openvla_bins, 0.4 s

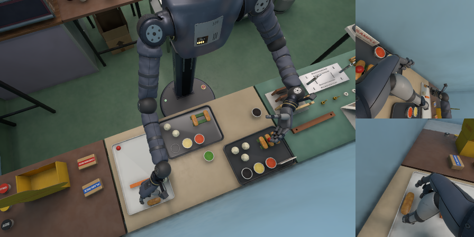R -129 402 913, 16 72 68, -95 29 -7, 56, tips 15 -2 125, 15 95 126, 6 44 74, -10 41 66, -22 39 60. L 431 47 840, -92 35 -20, -34 -94 -7, 96, tips 15 12 123, 21 -106 124, 4 -106 125, -13 -107 122, -28 -104 102. Base. Camera 1041, -1 -31 -95

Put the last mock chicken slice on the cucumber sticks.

130 141 145 128 128 128 148 128 128 128 128 128 128 128 128 128 128 128 128 128 128 128 128 128 128 128 128 128 255 128 128 128 128 128 128 128 128 128 128 128 128 128 128 128 128 128 128
